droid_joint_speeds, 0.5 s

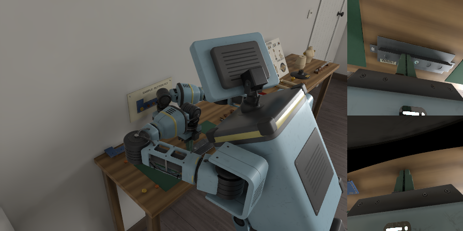R joints 117 11 -83 64 77 -90 58, 640 -59 815, 10 -1 -99, -9 -100 0, 2. L joints 123 17 -89 114 -89 92 -89, 397 16 842, 0 1 -100, -10 -100 -1, 1. Torso joints 310. Base. Camera -144 779 1623, 54 -65 -53, -77 -64 -1

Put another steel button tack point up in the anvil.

[0.00, 0.00, 0.00, 0.00, 0.00, 0.00, 0.00, 1.00, 0.01, 0.00, 0.01, 0.00, 0.01, 0.01, 0.00, 0.87, 0.000, 0.000, 0.000, 0.000]
